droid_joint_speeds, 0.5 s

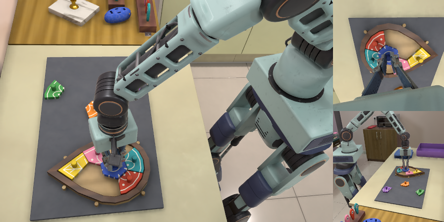R joints -18 47 -23 102 28 37 67, 525 6 63, 0 0 -100, 100 4 0, 13. Torso joints 428. Base. Camera 622 389 827, -30 -52 -80, -93 35 12

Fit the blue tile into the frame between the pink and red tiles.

[0.01, 0.02, 0.01, 0.00, 0.01, -0.02, -0.01, 1.00, 0.000, 0.000, 0.000, 0.000]
